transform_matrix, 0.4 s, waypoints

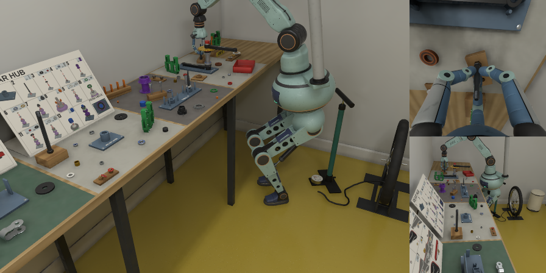R 416 -338 866, 0 0 -100, 48 -88 0, 7, tips 0 -12 146, 9 6 146, -10 6 146. Base. Camera 515 1667 1428, -4 -86 -50, -100 7 -4
matrix: 0.878 0.479 -0.002 0.416 0.479 -0.878 0.002 -0.338 -0.001 -0.002 -1.000 0.866; gripper: 0.007; thumb: 0.000 -0.012 0.146; index: 0.009 0.006 0.146; middle: -0.010 0.006 0.146
base: 0.000 0.000 0.000

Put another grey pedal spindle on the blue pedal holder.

matrix: 0.878 0.479 -0.001 0.416 0.479 -0.878 0.001 -0.338 -0.001 -0.001 -1.000 0.933; gripper: 0.000; thumb: 0.000 0.002 0.138; index: -0.006 -0.004 0.135; middle: 0.007 -0.005 0.135
